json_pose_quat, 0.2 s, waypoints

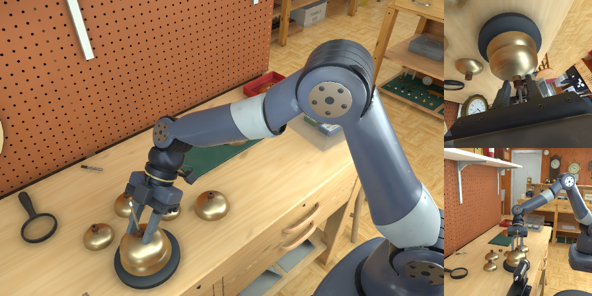R 463 376 106, -17 62 -77, -96 -28 -1, 34. Base. Camera 29 487 715, 58 -46 -67, -63 -77 -2
{"arm": {"position": [0.463, 0.376, 0.106], "rotation": [0.208, -0.754, 0.561, 0.271], "gripper": 0.034}, "base": [0.000, 0.000, 0.000]}

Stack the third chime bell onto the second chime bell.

{"arm": {"position": [0.465, 0.366, 0.116], "rotation": [0.208, -0.754, 0.561, 0.270]}}
